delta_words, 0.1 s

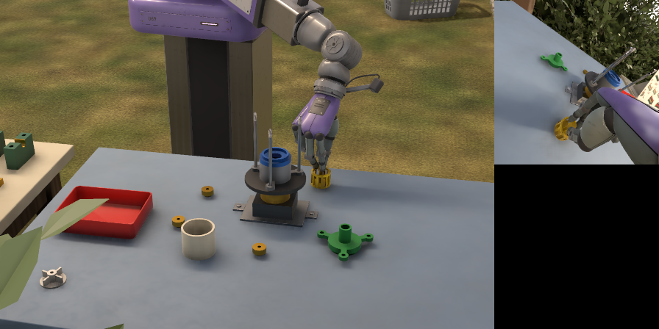R 137 709 1335, 2 100 1, -54 2 -84, 4, tips 14 36 122, 23 56 122, 6 53 122, -8 29 64, -17 31 56. Base. Camera 1561, -1 47 88, 100 2 0

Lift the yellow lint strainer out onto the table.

R down 2 tipaway 1 close 4t501509497i499495499m500497499r500501499l501500501 B500500500
